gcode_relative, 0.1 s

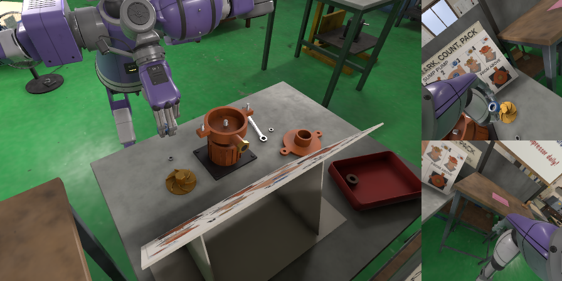R 420 -434 217, 0 0 -100, 100 0 0, 96, tips 15 -12 123, 21 106 124, 4 106 125, -13 107 122. L 517 15 162, 1 -1 -100, -99 -11 -1, 22, tips 15 -29 124, 23 -65 125, 6 -66 125, -10 -42 56. Base. Camera 959 -34 550, -66 24 -71, 36 93 -2

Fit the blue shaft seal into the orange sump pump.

T2 G91 G1 X0.1 Y21.7 Z8.7 A-0.1 B0.0 C0.4 S7.2
